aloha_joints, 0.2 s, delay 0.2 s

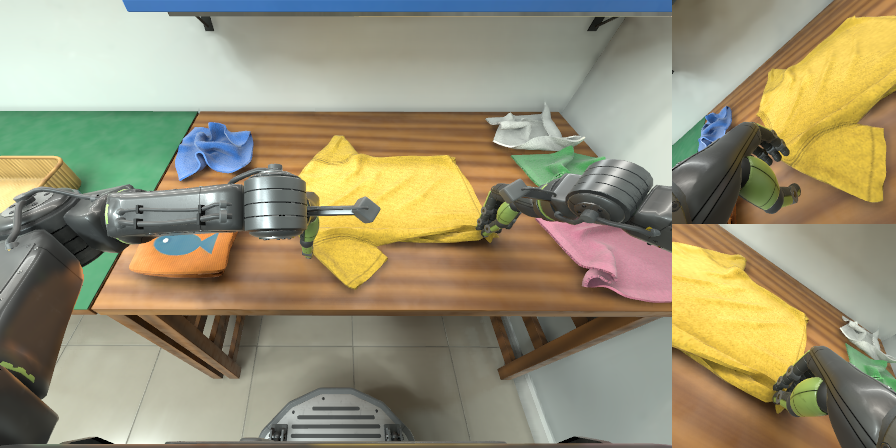R joints 71 78 -79 121 -119 57 -128, 445 -300 33, -5 13 -99, 100 1 -5, 0, tips 16 41 125, 22 53 126, 2 47 125, -13 47 122, -28 49 110. L joints 72 28 -78 127 44 -103 88, 402 47 57, -4 -1 -100, -100 0 4, 41, tips 15 -19 124, 21 -75 125, 4 -75 125, -13 -75 121, -27 -77 109. Torso joints 305. Base. Head 0 52. Camera 97 -1 487, 62 0 -78, 0 -100 0
[1.253, 0.492, -1.354, 2.222, 0.760, -1.801, 1.534, 0.43, 0.015, -0.019, 0.124, 0.021, -0.075, 0.125, 0.004, -0.075, 0.125, -0.013, -0.075, 0.121, -0.027, -0.077, 0.109, 1.231, 1.353, -1.379, 2.108, -2.079, 0.988, -2.230, 0.00, 0.016, 0.041, 0.125, 0.022, 0.053, 0.126, 0.002, 0.047, 0.125, -0.013, 0.047, 0.122, -0.028, 0.049, 0.110, 0.305, 0.000, 0.000, 0.000, -0.001, 0.899]

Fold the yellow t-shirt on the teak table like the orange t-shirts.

[1.253, 0.491, -1.354, 2.219, 0.760, -1.801, 1.533, 0.42, 0.015, -0.019, 0.124, 0.021, -0.075, 0.125, 0.003, -0.075, 0.126, -0.013, -0.075, 0.122, -0.027, -0.077, 0.109, 1.237, 1.308, -1.372, 2.052, -2.070, 0.995, -2.249, 0.00, 0.021, 0.084, 0.099, 0.019, 0.027, 0.113, 0.006, 0.037, 0.118, -0.013, 0.048, 0.122, -0.028, 0.049, 0.110, 0.305, -0.016, -0.002, -0.001, 0.001, 0.899]
